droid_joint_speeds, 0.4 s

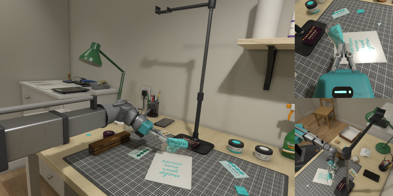R joints 42 118 118 -62 -71 -100, 519 -643 78, -32 -83 -45, -93 36 0, 1. Torso joints 406. Camera -86 -504 358, 97 -11 -20, -10 -99 6

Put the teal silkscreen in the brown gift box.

[0.00, 0.000, 0.000, 0.00, 0.00, 0.00, 0.99, 0.101]
